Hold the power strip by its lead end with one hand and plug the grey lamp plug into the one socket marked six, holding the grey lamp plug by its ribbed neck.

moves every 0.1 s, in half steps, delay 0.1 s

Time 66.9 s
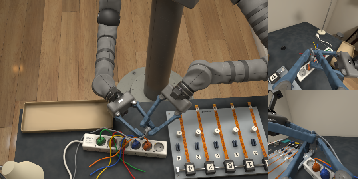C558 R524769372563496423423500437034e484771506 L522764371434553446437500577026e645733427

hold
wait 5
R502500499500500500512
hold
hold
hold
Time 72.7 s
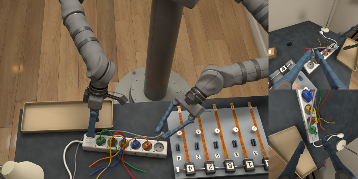C558 R474786384485592465492463407068e453717484 L534771370435551444436502577012e655727433

hold
R499506498
R499514496
R497528492
R498540489
R496550486498500501500
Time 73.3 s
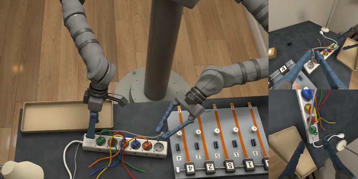C558 R473787383484592465492464407068e454718483 L534771370435551444436502577012e655727433

R495554482
R494552484
R494544484
R494536487
R494532487
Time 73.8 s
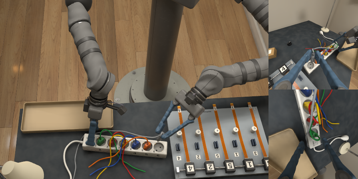C558 R473797380484592465492463407068e460723482 L534771370435551444436502577012e655727433

R496526486
R496524486
R497520488
R497514492
hold
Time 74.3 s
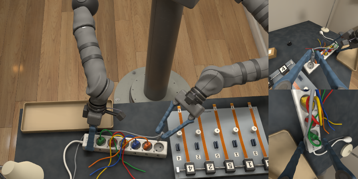C558 R472803377484592465492463407068e466726481 L534771370435551444436503577012e655727433

hold
hold
hold
R500500500500502500482
hold
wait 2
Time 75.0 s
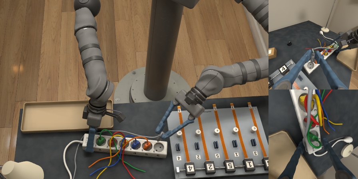C558 R471804377483592465491463407068e467726480 L534771370435551444436502577012e655727433

hold
hold
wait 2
L500510500
L502526499
L502552499
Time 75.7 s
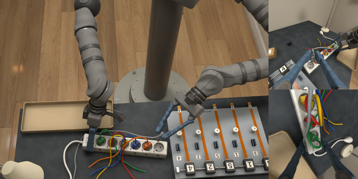C558 R471804377483592465492463407060e467726480 L534771370435551444436503577012e655728433

L502570499
L502578499499500498500
L500572500
L501560502e492538513
L501548502e493532512
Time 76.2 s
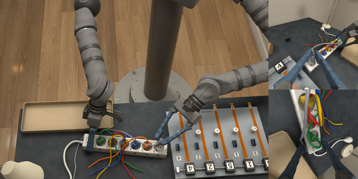C558 R471804377483592465492463407060e467726480 L534785370435551444436503577012e654734435

L500536500e494524509
L500526500e496516505
L500518500e498512504
L500516500e498508504
Le499506503
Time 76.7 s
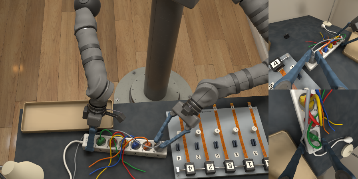C558 R471804377483592465492463407060e467726480 L534791370435551444436503577012e652738436

L500508500
hold
hold
hold
L500506500
L500508500
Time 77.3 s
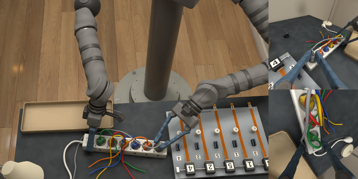C558 R471804377483592465492463407060e467726480 L534792370435551444436503577012e652739437

L500516500
L500522500
L500528500
L500532500
L501530502
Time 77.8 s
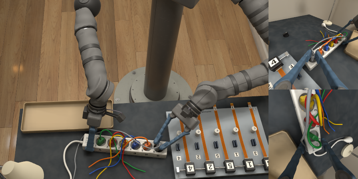C558 R471804377483592465492463407060e467726480 L534794370435551444436503577012e652741437

R499500498 L503536501
L503538501
L503534501
L503532501
hold
hold
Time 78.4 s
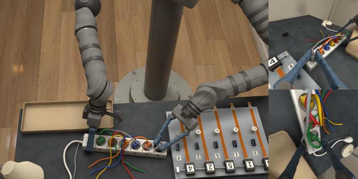C558 R471804377483592465491463407060e467726480 L534796370434550443436503577012e651742438

hold
L503528501
L503522501
L503514501
L503506501
L503500501
L503496501
hold
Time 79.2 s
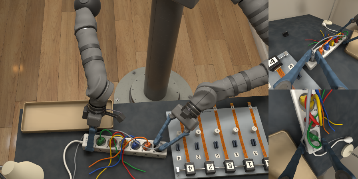C558 R471804377484592465492463407060e467726480 L534796370435551444436503577012e651742438

hold
hold
L500498500500502500517
L501500502
L505500504
L510500508
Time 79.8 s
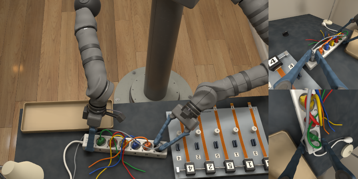C558 R472804377484592465492463407060e467726480 L534796370435551444436503577012e651741437

L518500517
L528500524
L536500532
L543496536
L549488541
